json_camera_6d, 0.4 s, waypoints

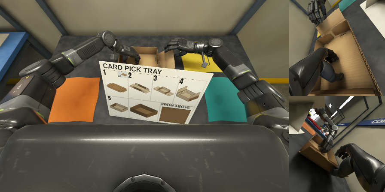R 153 -258 628, -63 4 78, -76 -28 -59, 49, tips 14 16 124, 21 79 125, 4 81 125, -12 80 122, -27 81 109. L -84 -216 696, 0 38 92, -97 21 -8, 51, tips 15 -14 124, 21 -79 125, 4 -79 125, -12 -80 122, -28 -82 109. Base. Head 0 66. Camera 574, 0 -39 -92
{"right": {"position": [0.153, -0.258, 0.628], "rotation": [-0.194, 0.960, -0.202, -0.755, -0.278, -0.594], "gripper": 0.049, "thumb": [0.014, 0.016, 0.124], "index": [0.021, 0.079, 0.125], "middle": [0.004, 0.081, 0.125], "ring": [-0.012, 0.080, 0.122], "little": [-0.027, 0.081, 0.109]}, "left": {"position": [-0.084, -0.216, 0.696], "rotation": [0.225, 0.899, -0.376, -0.974, 0.209, -0.084], "gripper": 0.051, "thumb": [0.015, -0.014, 0.124], "index": [0.021, -0.079, 0.125], "middle": [0.004, -0.079, 0.125], "ring": [-0.012, -0.080, 0.122], "little": [-0.028, -0.082, 0.109]}, "base": [0.000, 0.000, 0.000], "head": [0.001, 1.152]}

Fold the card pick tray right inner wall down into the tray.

{"right": {"position": [0.127, -0.256, 0.614], "rotation": [-0.144, 0.954, -0.263, -0.781, -0.273, -0.562], "gripper": 0.052, "thumb": [0.015, 0.010, 0.125], "index": [0.021, 0.080, 0.125], "middle": [0.004, 0.079, 0.126], "ring": [-0.013, 0.079, 0.122], "little": [-0.028, 0.081, 0.109]}, "left": {"position": [-0.085, -0.209, 0.708], "rotation": [0.225, 0.898, -0.379, -0.974, 0.205, -0.092], "gripper": 0.049, "thumb": [0.014, -0.018, 0.124], "index": [0.020, -0.083, 0.126], "middle": [0.003, -0.082, 0.126], "ring": [-0.012, -0.080, 0.122], "little": [-0.027, -0.083, 0.109]}, "base": [0.000, 0.000, 0.000], "head": [0.001, 1.151]}
